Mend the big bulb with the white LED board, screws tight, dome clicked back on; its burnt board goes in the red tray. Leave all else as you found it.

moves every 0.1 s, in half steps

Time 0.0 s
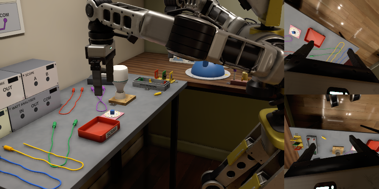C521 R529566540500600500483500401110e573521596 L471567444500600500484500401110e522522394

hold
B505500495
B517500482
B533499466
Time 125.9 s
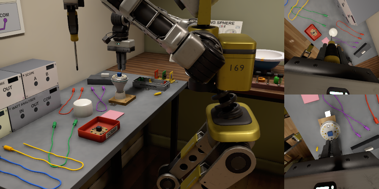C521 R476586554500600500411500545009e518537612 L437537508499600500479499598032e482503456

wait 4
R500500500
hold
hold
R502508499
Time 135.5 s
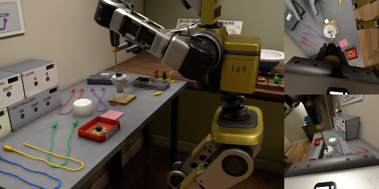C521 R476567571439509421421498561046e581554620 L471555544501600500533500406032e474517473

L499502498500612500500e497508503
L499502498500612500500
L499502498499610503500
L500502500499610503500e501500502
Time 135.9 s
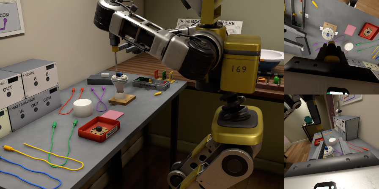C521 R476567571439509421421498561046e581554620 L471555544501600500452500412032e474519474

L499502498498612501500e504492500
L497502499500602500500
L499494498500550500500
L500488500498488501500
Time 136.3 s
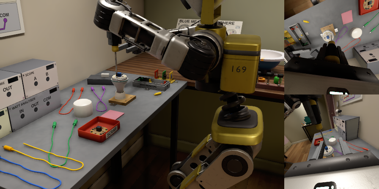C521 R476567571439509421421498561046e581554620 L471554543501600500415501447032e474518474

L500488500498436501500
L500494500500404500500
L500498500500392500500
L500500500500390500500
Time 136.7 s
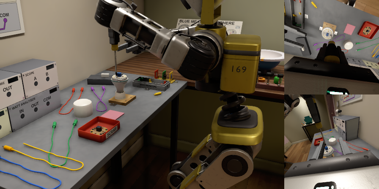C521 R476567571439509421421498561046e581554620 L471553543501600499469500405032e475516474

L501498502500388500500e506482495
L500498500500388500500
L500498500500388500500
L500500500500388500500
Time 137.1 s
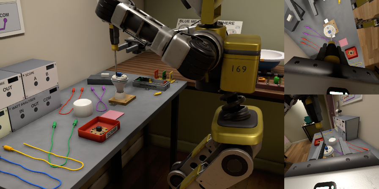C521 R476567571439509421421498561046e581553620 L471553543501600500550499413032e476513473

L500500500500388500500
L500498500500388500500e512480497
L500498500500388500500
L500498500498388501500
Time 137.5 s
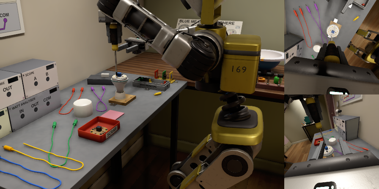C521 R476567571439509421421498561046e581554620 L471553544501600501598499479032e478509472

L500500500498388501500
L500498500500390500500
L500500500500390500500e517476499
L498498501500388500500
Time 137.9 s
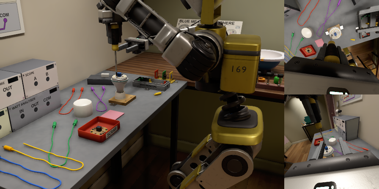C521 R476567571439509421421498561046e581554620 L471553544500600501582499558032e481505472

L500498500500388500500
L500500500498388501500e511490504
L500500500498388501500
L500500500500388500500
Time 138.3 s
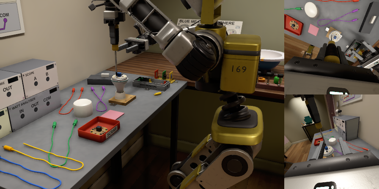C521 R476567571439509421421498561046e581554620 L470553544500600500512500599032e484502473

L500498500500388500500
L500500500500396500500
L500506500500428500500
L499512498
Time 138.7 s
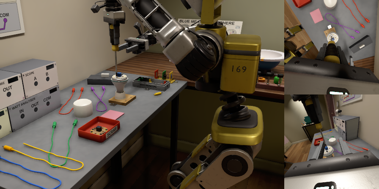C521 R476567571439509421421498561046e581554620 L471554544500600500451500587032e487499473

L500510500500532500500
L500504500500582500500
L500502500500604500500e485514496
L498502501500608500500
